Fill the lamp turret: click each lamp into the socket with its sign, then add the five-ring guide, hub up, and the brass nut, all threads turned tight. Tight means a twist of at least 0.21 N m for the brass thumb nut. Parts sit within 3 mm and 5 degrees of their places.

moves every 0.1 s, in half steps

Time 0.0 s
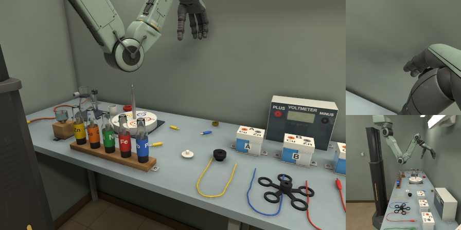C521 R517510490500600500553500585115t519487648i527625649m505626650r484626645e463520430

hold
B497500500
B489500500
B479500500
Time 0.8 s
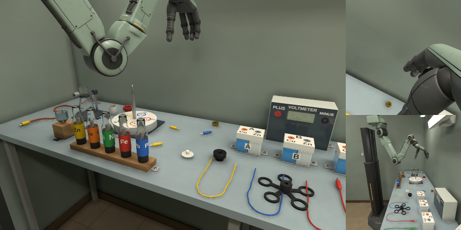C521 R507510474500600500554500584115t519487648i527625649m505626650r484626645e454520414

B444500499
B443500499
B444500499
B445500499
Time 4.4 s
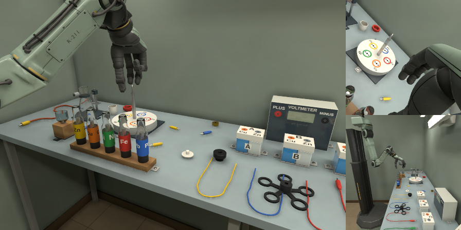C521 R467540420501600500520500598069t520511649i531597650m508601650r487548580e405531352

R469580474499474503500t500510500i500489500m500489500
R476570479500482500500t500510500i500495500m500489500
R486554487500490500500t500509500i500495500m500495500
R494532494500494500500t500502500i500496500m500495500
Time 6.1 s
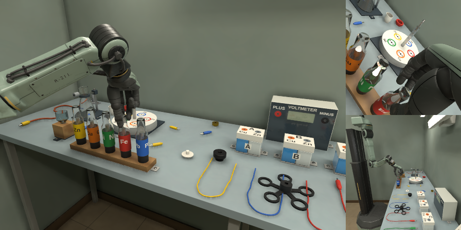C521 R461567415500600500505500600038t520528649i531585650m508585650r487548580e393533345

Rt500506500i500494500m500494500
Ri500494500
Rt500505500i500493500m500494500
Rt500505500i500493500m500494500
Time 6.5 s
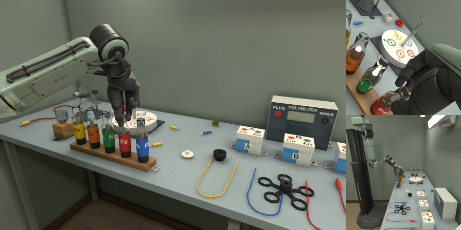C521 R461567415500600500505500600025t520534649i531578650m508578650r487548580e393533345

Ri500493500m500494500
Rt500504500i499493500m500494500
Rt500500499i499493499m500494499
Rt500505499i499497499m500497499
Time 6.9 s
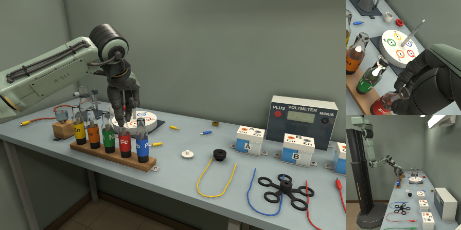C521 R461567415500600500505500600018t520535649i531572651m508572651r487548580e393533345

Rt501518495i499493497m500493496r500500497
Rt503530490i498489495m499490494r500500496
Rt504533487i497485494m499486493
R500498500t503531488r500500496
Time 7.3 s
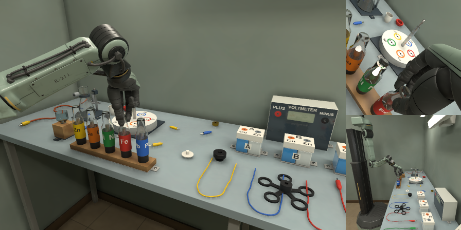C521 R461567415500600500505500600015t520538648i531572650m508572650r487548576e393533345

R500484500i497483494m499485493
R501464502r500500497
R502446511500504500500r500501497
R503438526500506500500
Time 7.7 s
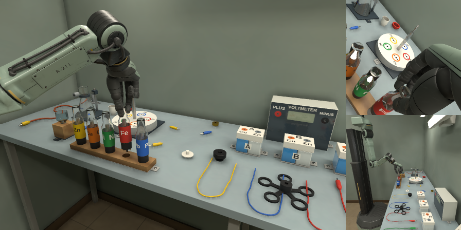C521 R462560416500600500506500600014t519538648i531572650m507572650r487549573e395533346

R507448552500510500500r500501497
R511466579500516500500
R513484594500520500500r500501497
R513494597502522499500
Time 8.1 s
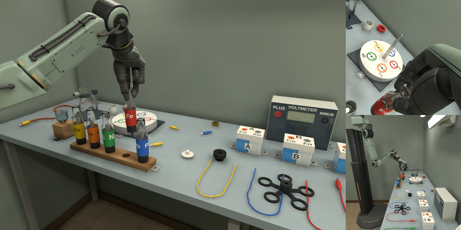C521 R464552432500600499517501598014t519538648i531572650m507572650r487550569e403531354

R513498597502522499500
R513500597503522501500r500501499
R513500597503522498500
R513500597503520498500
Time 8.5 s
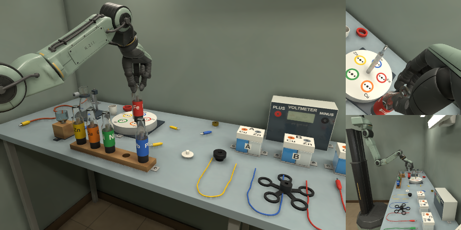C521 R467552454500600500534500594014t519538648i531572650m507572650r487551568e408528365

R513500597503520498500
R514500596503522498500
R513504590502520499500
R511508582502518499500
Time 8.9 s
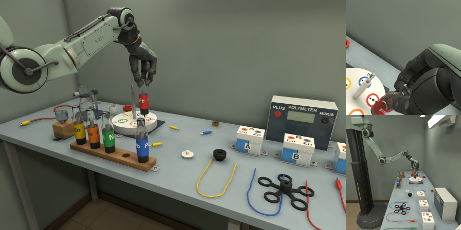C521 R470553475500600501548500588014t519538648i531572650m507572650r487551567e413522379

R508514558503514498500
R504520527
R502520508502502499500
R502514499
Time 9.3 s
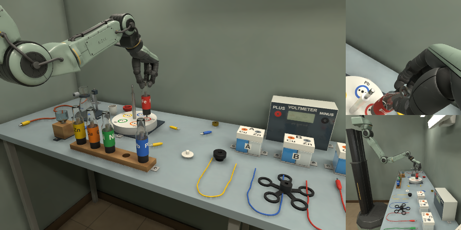C521 R471556483500600501554499584014t519538648i531572650m507572650r487551567e414520384

R499508498
R500504500
hold
hold
hold
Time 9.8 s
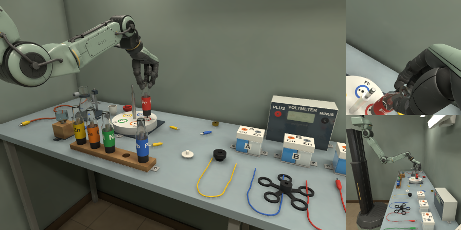C521 R471557483500600502554498584014t519538648i531572650m507572650r487551567e414520383

R497500499
R494502501
R494504501
R498506501
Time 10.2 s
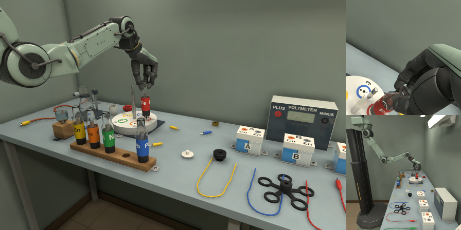C521 R470558484501600502554498584014t519538648i531572650m507572650r487551567e413520383

R500508500
R502508499
R501506497500504500500
R502502496503506501500
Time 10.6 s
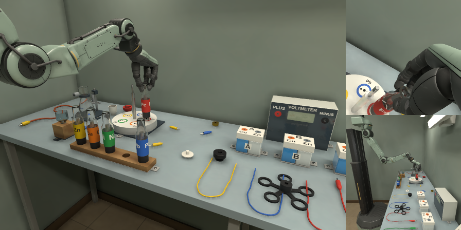C521 R471560483500600502555498583014t519538648i531572650m507572650r487551567e413520383

R501504497
R501508497
R500510500
R500510500
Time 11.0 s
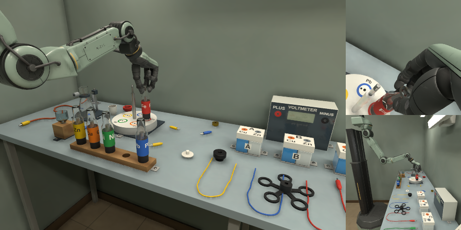C521 R471562483500600503556498583014t519538648i531572650m507572650r487551567e413521382

R500510500
R500510500
R500510500
R499516498
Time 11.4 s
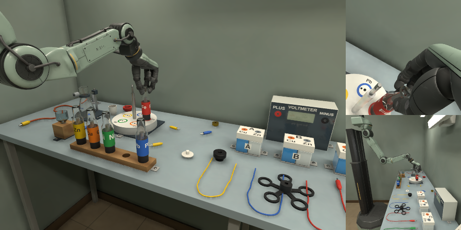C521 R471563483500600503556497583014t519539648i531572650m507572650r487551567e413521382

R499520498
R499524498
R499528498
R499532498
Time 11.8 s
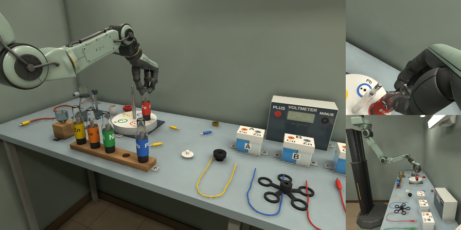C521 R471563483501600504556496583014t519539648i531571650m507572649r487551567e413521382

R499536498
R502502503500500500500
R502502503
hold
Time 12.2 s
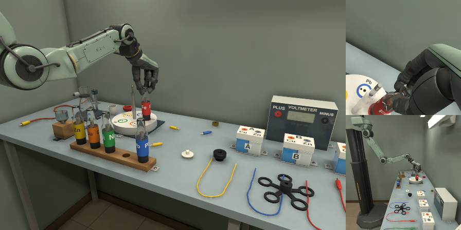C521 R471563484501600504556496583014t519537648i531570650m507571649r487551567e413521382

hold
hold
hold
R501498502
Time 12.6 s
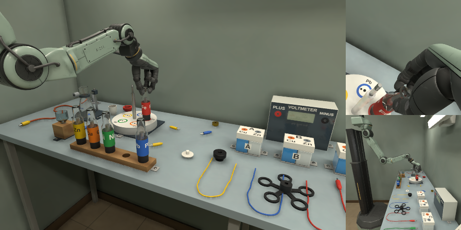C521 R471563484501600504556496583014t519538648i531571650m507571649r487551567e413521382

R501494502
R502494503500500500500
hold
R501494502
hold
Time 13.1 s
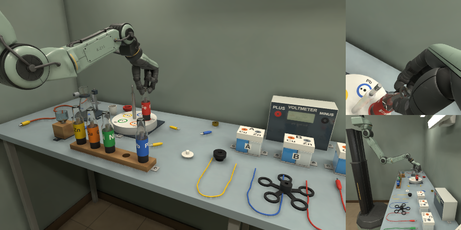C521 R471563484500600504556497583014t519538648i531571650m507571649r487551567e413521382

R500500500500500500500
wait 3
Rt503527491i498487496m500488495
Rt501512497i499495498m500495498
Rt500499500i499500500m500500499
Ri499501500m500501500
Rt500499500
Ri500501500m500501500
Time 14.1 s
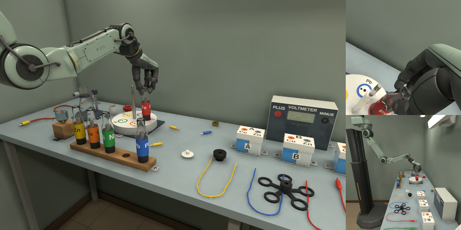C521 R471563484500600504556497583018t519535648i531572650m507572650r487551567e413521382

Rt500499500i500502500m500502500
Rt500495499i500507499m500507499r500499502
Rt501491500i500513499m501511500r500499506
Ri500511499m501510500r500497508
Rt501496500i500506500r500498508
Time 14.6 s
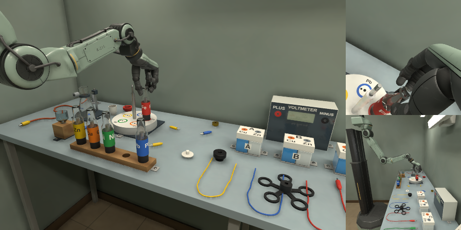C521 R471563484500600504556497583034t519529648i531582650m507581649r487550571e413521382

Rr500499506
R500498500t500501500r500500504
R500476500
R500448500
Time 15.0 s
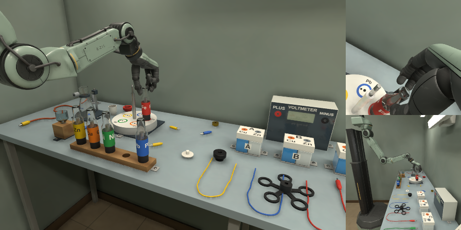C521 R471562483500600503556497583039t520527648i531585650m508585650r487548579e413521382

R489436485500494500500
R473440465500486500500
R457462442498480501500
R445486426497474499500
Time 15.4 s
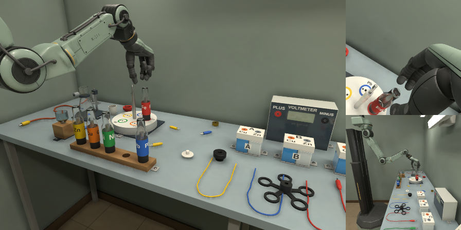C521 R466549476501600504548496588038t520528648i531585650m508585650r487548579e411523378

R441504419497472499500
R440512417498472501500
R439514420497470502500
R439512420497470502500
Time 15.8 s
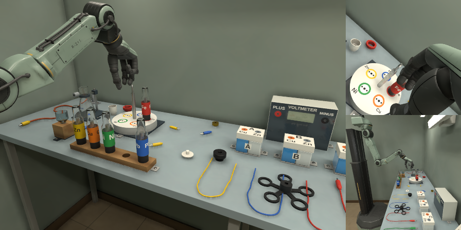C521 R452550459501600503528497596038t520528648i531585650m508585650r487548579e402530363

R441512419497472502500
R440514417496472500500
R439518420496472500500
R440522421497472502500
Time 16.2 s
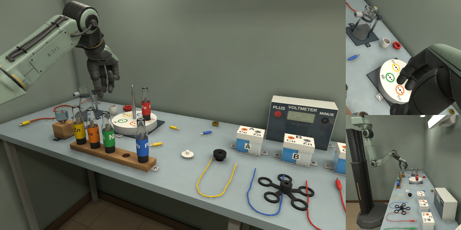C521 R439553441501600502507498600038t520528648i531585650m508585650r487548579e393533348

R452540438497476502500
R469562458498484501500
R485564479498492501500
R496552493
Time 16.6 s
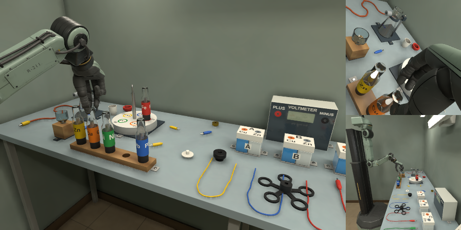C521 R431562431501600501494499600038t520528648i531585650m508585650r487548579e384533338

R499530498
hold
R500500500
hold
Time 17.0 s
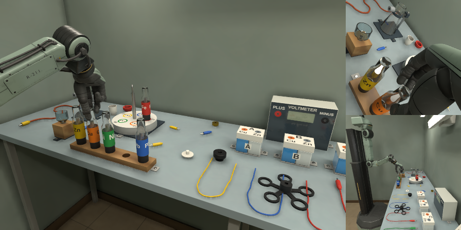C521 R431568430501600500494500600038t520528648i531585650m508585650r487548579e384533337

hold
Rt500504500i500496500m500496500
hold
Ri500496500m500496500
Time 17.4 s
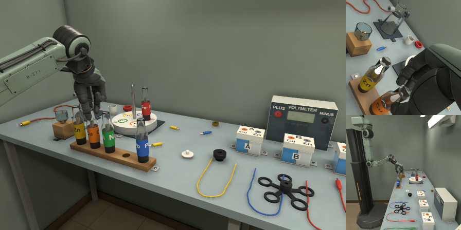C521 R431568431501600500494500600033t520530648i531582650m508582650r487548579e384533338

Rt500503500i500496500m500496500
Rt500503500i500496500m500496500
Ri500496500m500496500
Rt500503500i500496500m500496500
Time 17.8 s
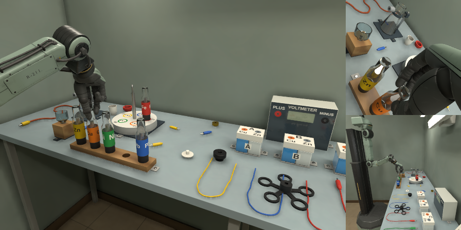C521 R431568431501600500494500600024t520534648i531577650m508577650r487548579e384533338

Rt499503500i500496500m500496500
Rt499503500i500496500m500496500
Rt500504500i500496500m500495500
Rt500499500i500501500m500495500
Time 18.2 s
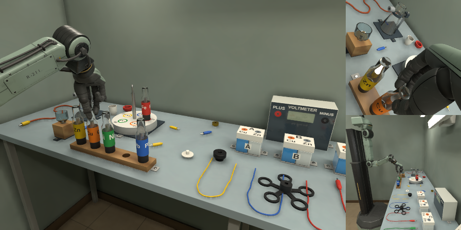C521 R431568431501600500494500600019t519535649i531574650m508573650r487548579e384533338

Ri500501500m500495500
Rt501510497i499495498m500497498r500500499
Rt502522494i498489497m500494496r500500497
Rt501519495i499491498m500496497r500500496
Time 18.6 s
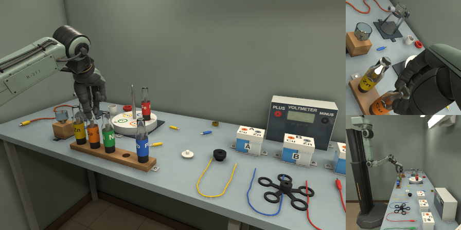C521 R431568431501600500494500600016t520537648i531573650m508571649r487548577e384533338

R500498500m500494497
R500484500t502519494i498489496m500491496r500500497
R501464502t502521493r500500497
R509446511t503523493i498488496m499489496r500500497
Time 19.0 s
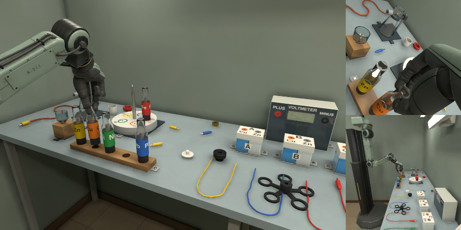C521 R431562431501600500494500600015t519538648i531573650m509571649r487549573e384533338

R517436525t503526491i498487495m499488494r500501497
R533446548t504528490i497485495m499487494r500501497
R549468571501500502500t504529489r500501497
R556486581r500501497
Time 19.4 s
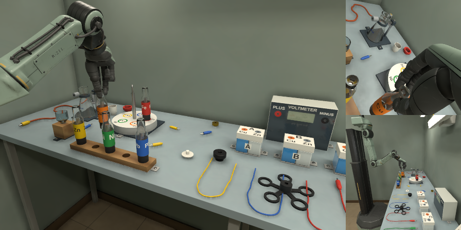C521 R438553441500600501494499600015t519538648i530573650m508571649r487550570e395532351

R557496582i498484494
R556498583503500501500
R556498583r500502499
R555502579
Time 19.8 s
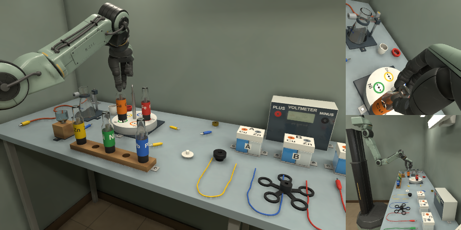C521 R453552462499600501494499600014t519538648i532573650m508571649r487551568e408528367

R552508574503500498500
R536514553
R518520527
R507520508
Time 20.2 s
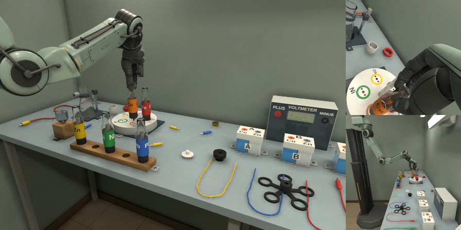C521 R460556471499600502493498600014t519538648i532573650m508571649r487552567e415523376

R501514502
R500508500
hold
hold
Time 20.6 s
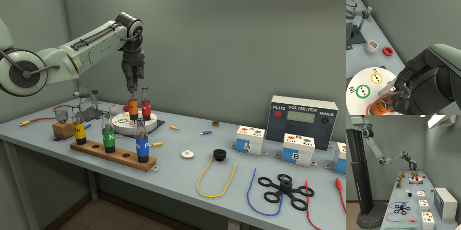C521 R460558472500600502494498600014t519538648i532573650m508571649r487552567e415523376

hold
hold
R500500500
R501502502
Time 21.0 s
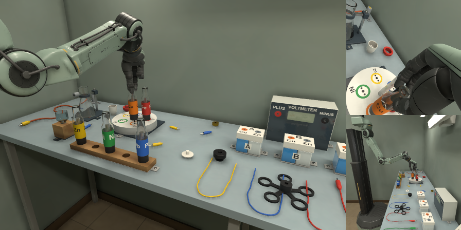C521 R460558472500600502494498600014t519538648i532573650m508571649r487552567e415523376

R501504502
R500506500
R500506500
R500506500
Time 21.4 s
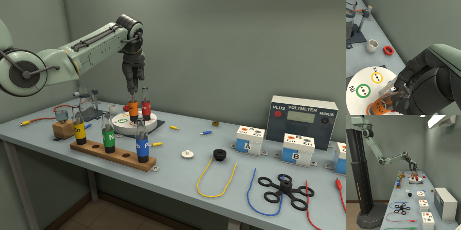C521 R460559472500600502494498600014t519538648i532573650m508571649r487552567e415523376

R500506500501504502500
R502504499501508502500
R502504496501506502500
R501508497
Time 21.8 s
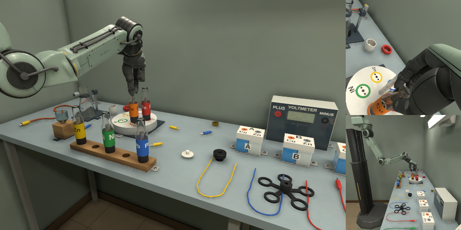C521 R460561471499600503498497600014t519538648i532573650m508571649r487552567e414524375

R500510500
R500510500
R500510500
R500510500
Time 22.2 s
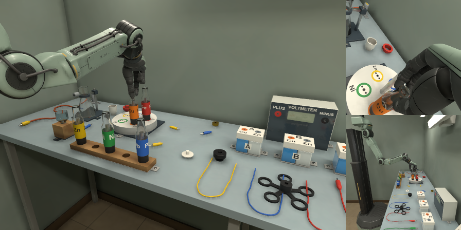C521 R460563472499600503498497600014t519539648i532573650m508571649r487552567e414524374

R500510500
R499516498
R499520498
R499524498
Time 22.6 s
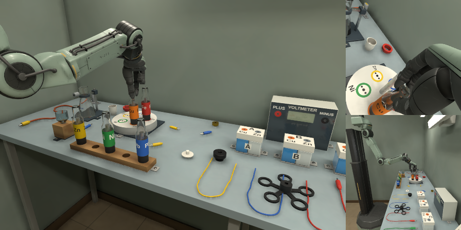C521 R460563472499600504498496600014t519539648i532573650m508571649r487552567e414524374

R499530498
R499532498
R499536498
R502502503500500500500
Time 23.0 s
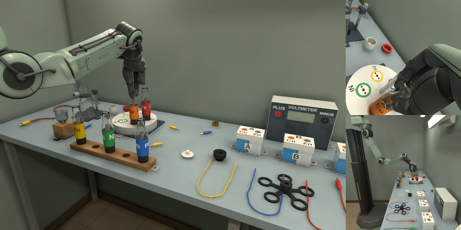C521 R460563472499600505498495600014t519539648i532573650m508571649r487552567e414524374

hold
hold
R501504502500500500500
hold
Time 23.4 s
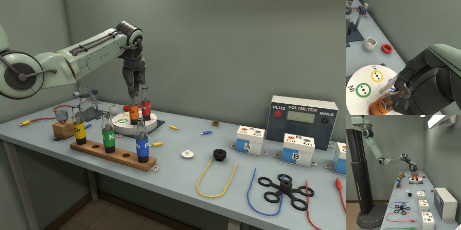C521 R460563472499600504498496600014t520538648i532572650m508570649r487552567e414524374

hold
R502498503
R502494503
R502492503
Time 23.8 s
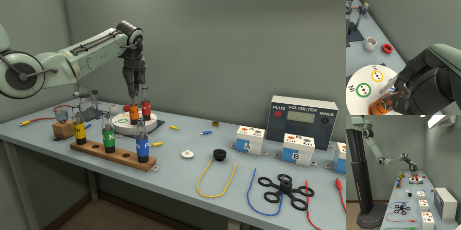C521 R460563472499600504498496600014t520538648i532572650m508570649r487552567e414524374

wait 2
R500498500500500500500
hold
R500498500
hold
Rt502518494i498491497m499492496
Rt500503499i500498499m500499499
Rt500499500i500501500m500501500
R500500500
Rt500499500i500501500m500501500
hold
Rt500497500i500504500m500504500
